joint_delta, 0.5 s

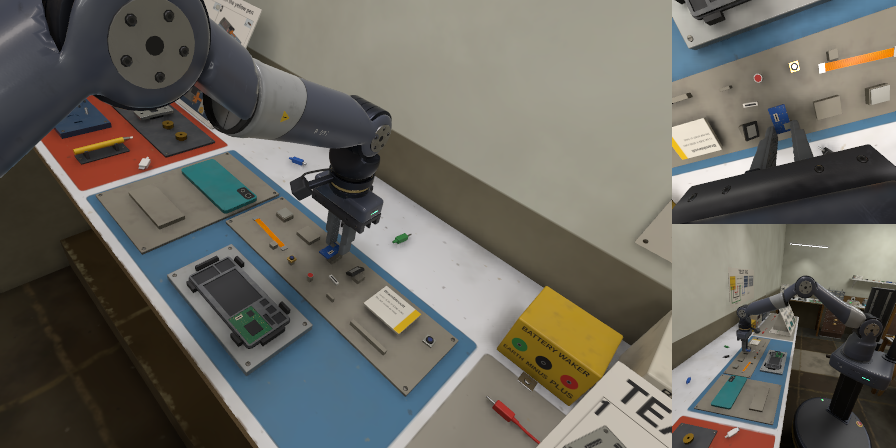R joints 56 70 43 0 66 1, 410 -525 38, 0 -1 -100, 84 54 0, 21. Torso joints 544. Base. Camera -75 -350 522, 72 -24 -65, -20 -97 14

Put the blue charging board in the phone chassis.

R469368740518370521495 B500500500
